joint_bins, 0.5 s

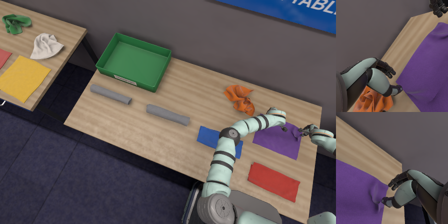R joints 101 43 -118 78 83 -55 111, 634 -206 68, -4 2 -100, 92 -39 -5, 30, tips 13 18 104, 18 61 105, 3 60 105. L joints 82 21 -74 56 72 -65 67, 651 7 69, -4 1 -100, -98 20 5, 30, tips 13 -18 104, 18 -60 105, 3 -61 105. Torso joints 244. Base. Camera 102 427 1122, 32 13 -94, 37 -93 0

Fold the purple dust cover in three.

127 129 130 126 125 134 117 94 128 128 128 128 128 128 128 128 128 129 125 128 123 127 129 129 95 128 128 128 128 128 128 128 128 128 128 128 128 128
